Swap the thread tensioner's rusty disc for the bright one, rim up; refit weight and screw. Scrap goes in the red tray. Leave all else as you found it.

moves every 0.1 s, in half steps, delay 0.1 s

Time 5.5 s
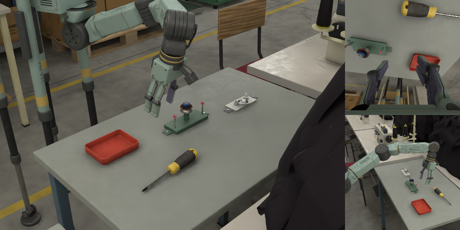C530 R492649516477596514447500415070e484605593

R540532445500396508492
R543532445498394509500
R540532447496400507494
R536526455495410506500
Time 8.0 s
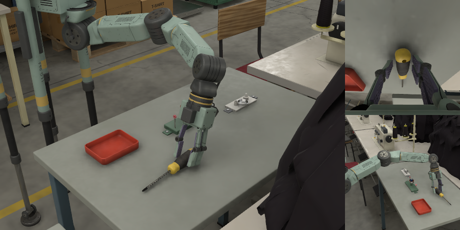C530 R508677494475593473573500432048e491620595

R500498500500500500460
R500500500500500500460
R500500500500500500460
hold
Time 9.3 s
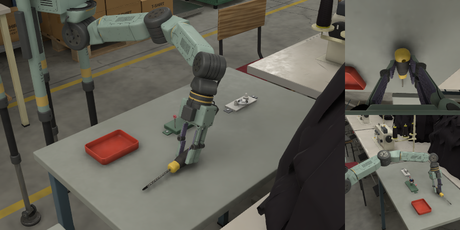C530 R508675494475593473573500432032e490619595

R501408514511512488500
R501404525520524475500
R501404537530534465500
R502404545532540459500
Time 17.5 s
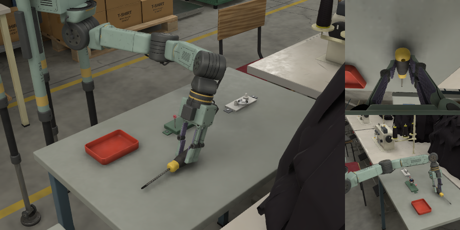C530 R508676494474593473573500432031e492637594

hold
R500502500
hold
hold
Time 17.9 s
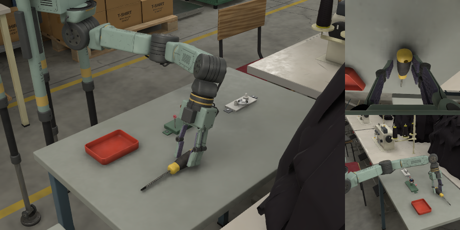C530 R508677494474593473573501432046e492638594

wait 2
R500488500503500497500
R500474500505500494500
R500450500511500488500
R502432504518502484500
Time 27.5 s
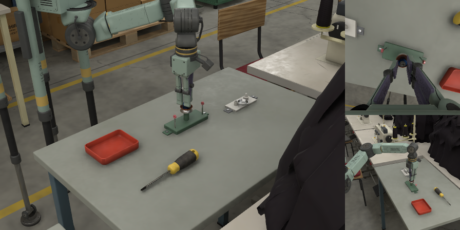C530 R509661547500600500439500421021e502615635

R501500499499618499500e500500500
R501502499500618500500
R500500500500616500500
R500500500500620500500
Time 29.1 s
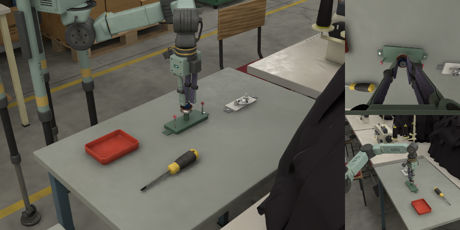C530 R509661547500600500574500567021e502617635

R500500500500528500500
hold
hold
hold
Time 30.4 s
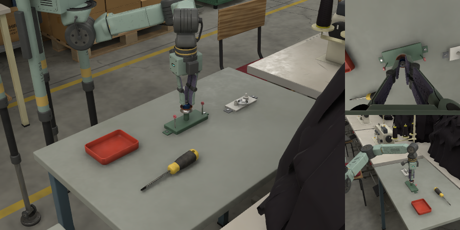C530 R509661547500600500587500549012e503618635

R501500499500404500500
R501500499500388500500
R501500499500382500500
R500500500500382500500
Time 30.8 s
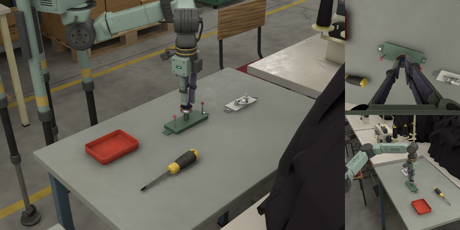C530 R509661547499600500544500590012e502615635

R500500500500382500500
R500500500500384500500
R500500500501384499500e489466500
R500500500501382499500
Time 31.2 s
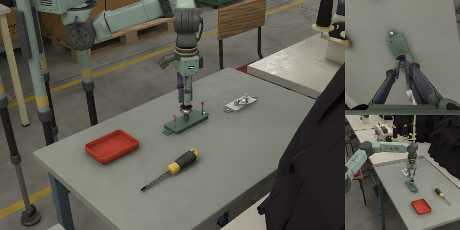C530 R509661547499600500462500593012e501610636

R500500500500384500500e496488502
R500500500500384500500e500502500
R500500500500384500500
R500500500500380500500e501502501
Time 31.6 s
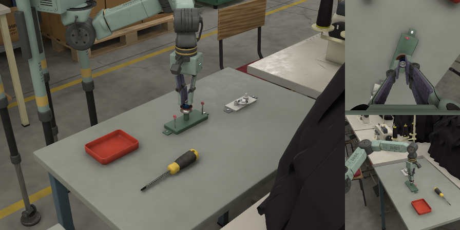C530 R510661547500600500406500535012e499607636

R500500500500384500500
R500500500500382500500e501502501
R500500500500384500500e503508500
R500500500500382500500
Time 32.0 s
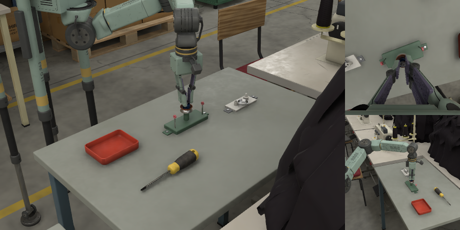C530 R510661547500600500411500454012e499606637

R500500500500382500500e500502500
R500500500500382500500e500502500
R500500500500382500500
R500500500500384500500e501502499
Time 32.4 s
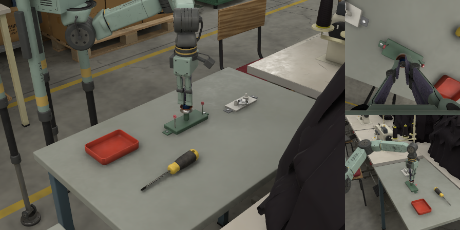C530 R509661547500600500475500403012e499607637

R500500500500382500500
R501500499500382500500e501502499
R501500499500382500500e503504497
R501500499500394500500
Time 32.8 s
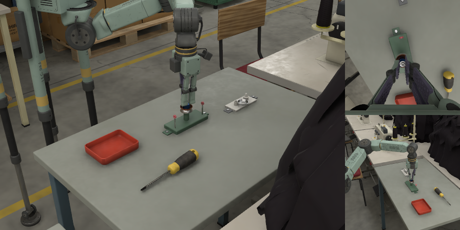C530 R509661547500600500555500417012e499606637

R501500499500414500500
R501500499500444500510
R501500499500472500509
hold
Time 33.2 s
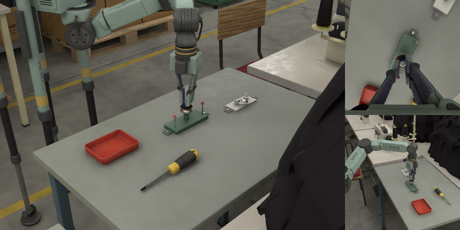C530 R509661547500600500593500464013e499605637

hold
R499500501500514500500
R499500501500538500500
R500500500500568500500e508524500
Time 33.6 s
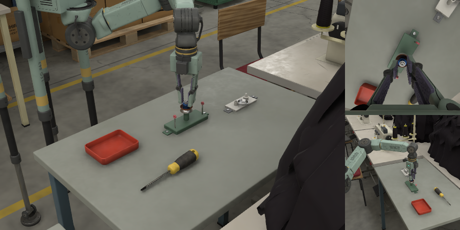C530 R509661547500600500593500464021e499604637

R500500500500596500500
R500502500500612500500
R501500501500616500500
R500500500500620500500
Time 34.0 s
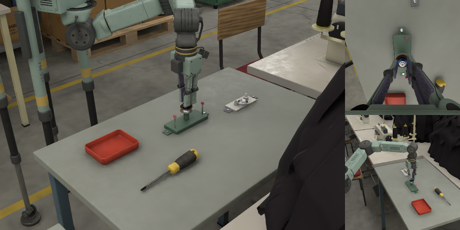C530 R509661547500600500556500417021e500609636

R501500499500620500500
R501500499499616499500
R500500500499616499500
R501500501500614500500
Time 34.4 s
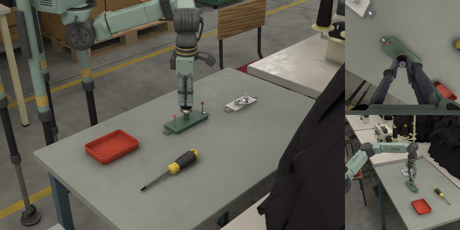C530 R510661547500600500475500403021e502614636

R500500500500618500500
R500500500500618500500e501504499
R500500500500616500500e499494499
R500500500500616500500
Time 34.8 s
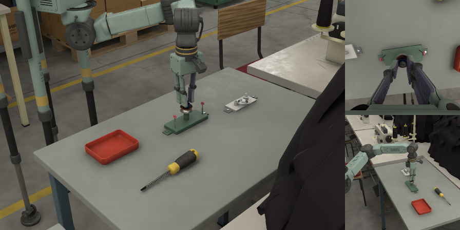C530 R510661547500600500412500453021e503617635

R500502500500616500500
R500500500500616500500e500500500
R500500500500618500500e497488500
R500500500500616500500
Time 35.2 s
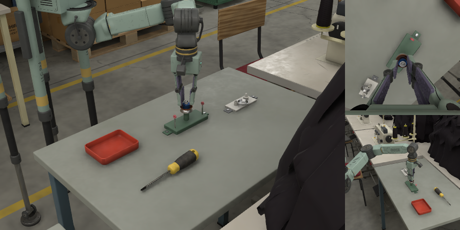C530 R510661547500600500406500534021e503618635

R500500500500616500500
R500500497499618501500e499496501
R499500499500616500500
R500500500500616500500
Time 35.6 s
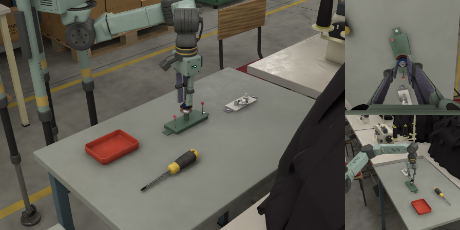C530 R510661547500600500462500592021e503617635

R500500500500616500500e503512500
R500500500500616500500e497490503
R499500501500620500500
R499500501500606500500
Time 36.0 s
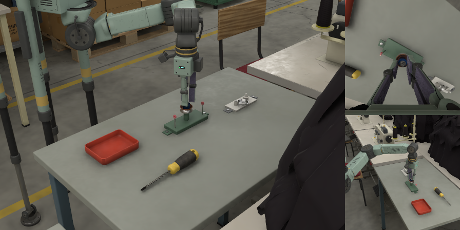C530 R510661547500600500543500590021e503617635

R500500500499588501500
R500500500500558500500
R500500500500526500500
hold
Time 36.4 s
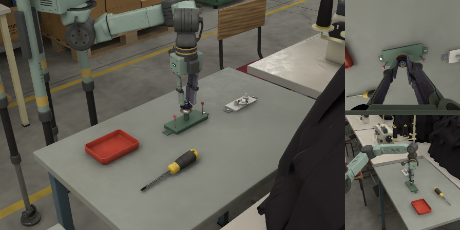C530 R509661547500600500587500549021e503619635

R500500500500500500500
hold
R500500500500500500488
hold
hold
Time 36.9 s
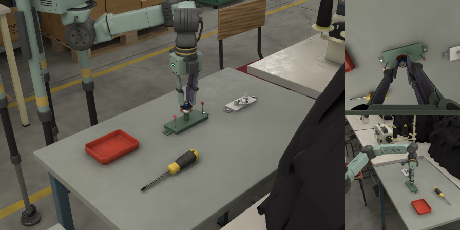C530 R509661547500600500589500546020e503619635

hold
hold
R500500500500500500495
hold
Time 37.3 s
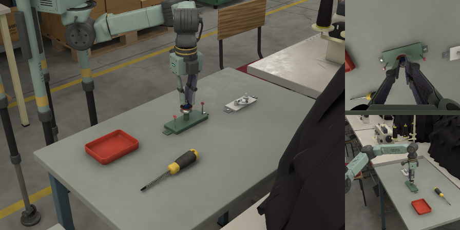C530 R509661547500600500589500546012e503619635

hold
R500500500500486500500
R500500500500462500500
R500500500500432500500
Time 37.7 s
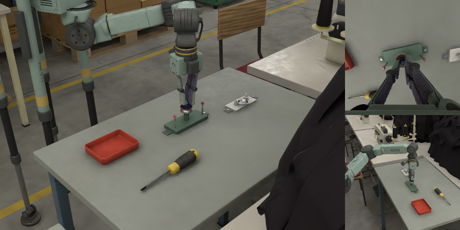C530 R509661547500600500585501552012e503619635

R500500500501406499500
R500500500500390500500e493470505
R500500500500384500500
R500500500500382500500
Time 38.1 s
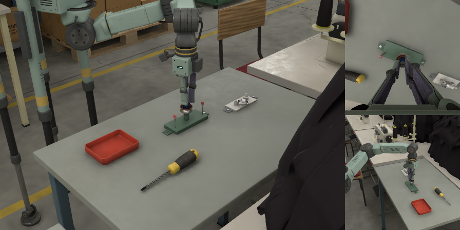C530 R509661547500600500534500594012e502615636

R500500500500382500500
R500500500500382500500
R500500500500384500500
R500500500500382500500
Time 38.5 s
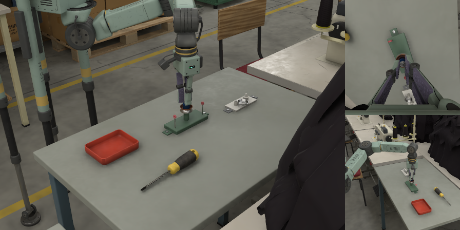C530 R509661547500600500453500588012e501610636

R500500500500382500500
R500500500500382500500e500500500
R500500500500384500500
R500500500500384500500e500502500
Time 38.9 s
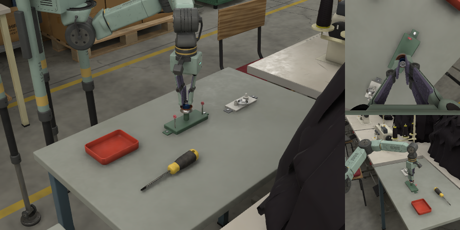C530 R510661547500600500403500525012e499606636

R500500500500382500500e501504501
R500500500500382500500
R500500500500380500500e501502501
R500500500500382500500e501504501
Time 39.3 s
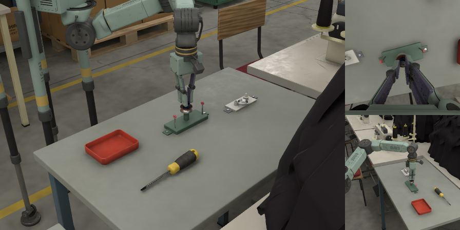C530 R509661547500600500416500445012e499606636

R500500500500382500500
R500500500500382500500e501504499
R500500500500382500500
R501500499500384500500e500502500
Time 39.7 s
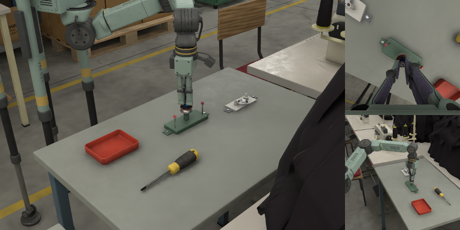C530 R509661547500600500484500401012e499606637

R501500499500382500500e501504499
R501500499500382500500
R501500499500382500500
R501500499501394499500e490476499
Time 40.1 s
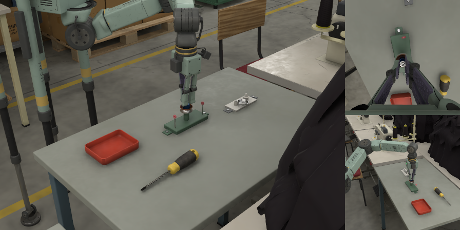C530 R509661547499600500563500422012e499606637

R501500499501412499500
R501500499500442500510e500500500
R501500499500472500509
hold
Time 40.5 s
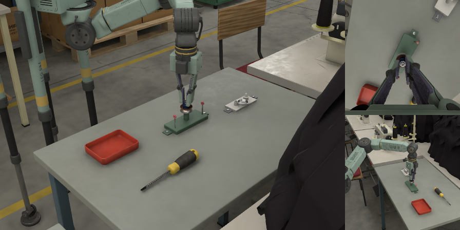C530 R509661547499600500594501466015e498603636

hold
R499500501499516499500
R499500501499540499500
R500500500500568500500
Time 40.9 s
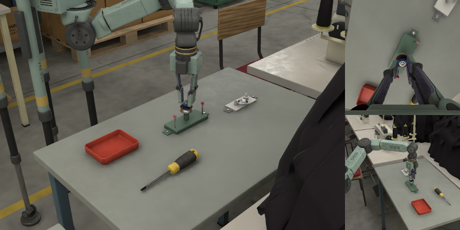C530 R509661547500600500592500460021e498604637

R500500500500596500500
R500500500500610500500
R501500501500616500500
R500500500500618500500e511532497
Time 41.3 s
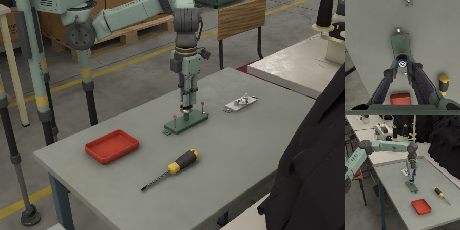C530 R509660547500600500546500411021e500608637

R500502500500616500500
R500502500500616500500
R501500499500616500500
R501500499500618500500
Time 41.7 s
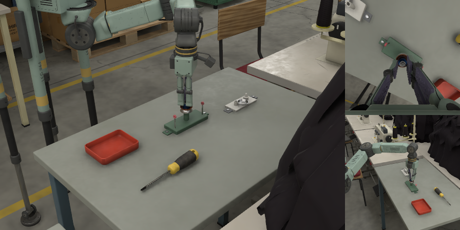C530 R509661547499600500465500406021e502614636

R500500500500618500500
R500500500499616499500
R500500500499616499500e499496501
R500500500500618500500
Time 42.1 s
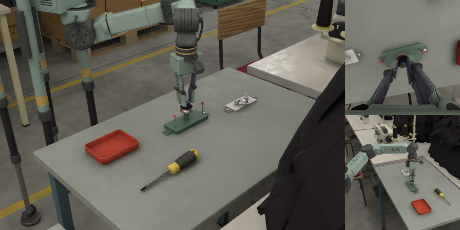C530 R509661547500600500408500462021e503617635

R500500500500620500500
R501500499500618500500
R500500500500618500500e497488503
R500500500500614500500
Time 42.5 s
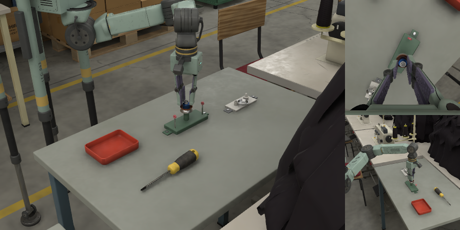C530 R510661547500600500410500544021e503619635

R500498500500616500500
R500502500500618500500e501504499
R500500500500618500500e497488503
R499500501500618500500
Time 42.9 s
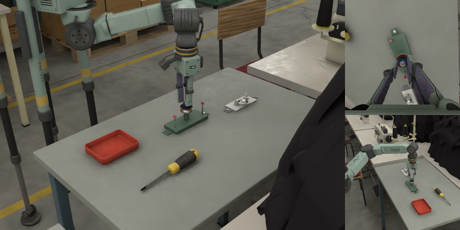C530 R510661547500600500472500596021e503618635

R500500500500618500500
R499502499500616500500e500502500
R499500499500616500500e497490503
R499498501500604500500
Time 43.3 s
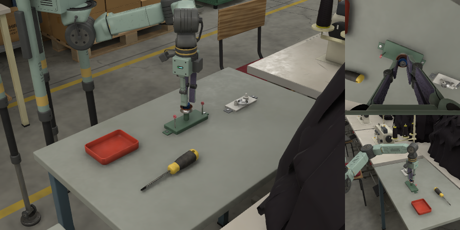C530 R509661547500600500552500585021e503617635

R501500501500586500500
R500500500500558500500
R500500500500526500500
hold
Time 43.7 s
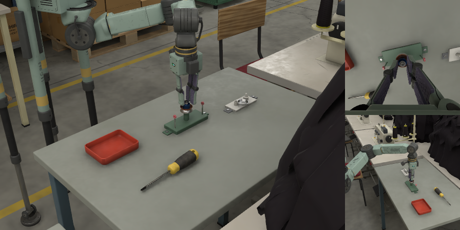C530 R509661547500600500588500547021e503618635

R500500500500500500500
R500500500
R500500500500500500488
hold
hold
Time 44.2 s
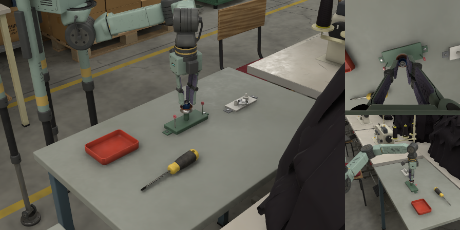C530 R509661547500600500589500546017e503618635

hold
R500500500500500500495
R500500500500500500495
R500500500500486500504
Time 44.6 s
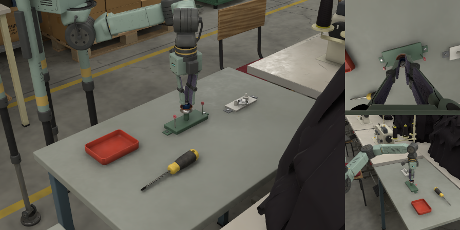C530 R509661547500600500589500546012e503618635

R500500500500462500500
R500500500500432500500
R500500500500406500500
R500500500500390500500
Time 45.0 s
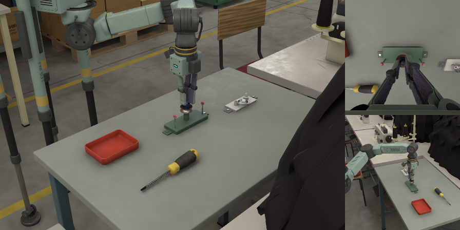C530 R509661547500600500569500573012e503617635

R500500500500382500500
R500500500500384500500
R500500500500384500500
R500500500500382500500e490468502
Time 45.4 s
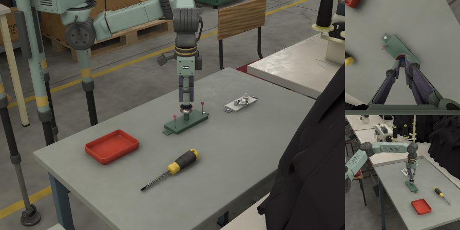C530 R509661547500600500493500600012e501613636

R500500500500382500500
R500500500500384500500
R500500500500384500500e497494500
R500500500500382500500
